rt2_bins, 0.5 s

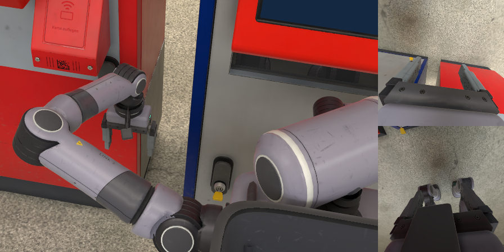R 341 2 698, 0 0 -100, 0 -100 0, 94. L 384 427 668, 0 0 -100, 0 100 0, 94. Camera -577 187 1750, 70 7 -71, 17 -98 6

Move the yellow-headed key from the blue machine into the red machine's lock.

0 128 128 93 128 128 128 0 128 128 94 128 128 128 0
